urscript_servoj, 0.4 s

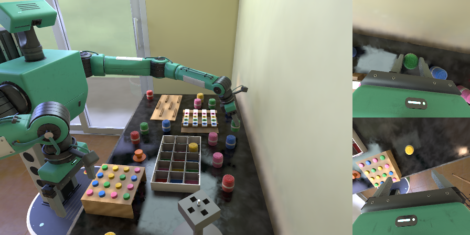R joints 114 72 -101 109 101 -98 38, 509 -415 241, 0 0 -100, 0 -100 0, 110. L joints 84 23 -87 45 72 -66 36, 882 282 83, 41 7 -91, 17 -98 0, 43. Torso joints 480. Base. Camera 873 -715 684, -25 82 -51, 96 28 -4
servoj([1.9814, 1.2509, -1.7604, 1.9110, 1.7576, -1.7151, 0.6612]) # right
rq_move(0) # right
servoj([1.4639, 0.4042, -1.5206, 0.7912, 1.2530, -1.1456, 0.6229]) # left
rq_move(156) # left
set_torso([0.480])
set_base([0.000, 0.000, 0.0000])

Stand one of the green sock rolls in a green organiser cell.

servoj([1.9850, 1.2495, -1.7583, 1.9086, 1.7608, -1.7201, 0.6610]) # right
servoj([1.5618, 0.4192, -1.5352, 0.9101, 1.2753, -1.2538, 0.7073]) # left
rq_move(168) # left
set_torso([0.477])
set_base([0.000, 0.000, -0.0002])
